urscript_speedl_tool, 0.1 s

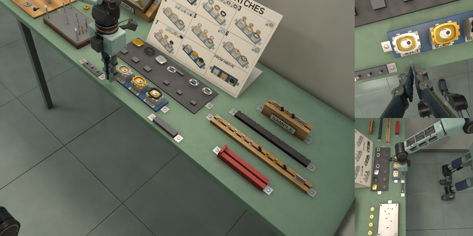R -137 741 749, 0 100 0, 76 0 -65, 5. Base. Camera 1616, 8 78 62, 99 -11 0

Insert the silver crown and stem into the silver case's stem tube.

speedl(in_tool([0.021, 0.000, 0.004, 0.00, 0.00, 0.00]), a=5)
rq_move(255)
set_base([0.000, 0.000, 0.00])
